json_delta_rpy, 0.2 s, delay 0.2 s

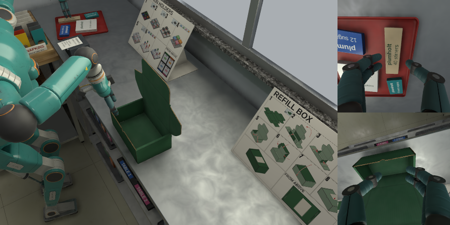R 417 -319 181, 23 1 -97, 0 100 1, 52, tips 0 -35 145, 12 35 146, -12 34 147. L 381 728 56, 8 -1 -100, 12 99 0, 52, tips 0 35 146, 12 -34 147, -12 -34 147. Base. Camera 318 -1120 948, 26 65 -72, 93 -38 0

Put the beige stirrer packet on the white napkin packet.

{"right": {"grip": 0.42}, "left": {"position": {"x": 0.2, "y": 0.1, "z": -9.6}, "grip": 0.42}}
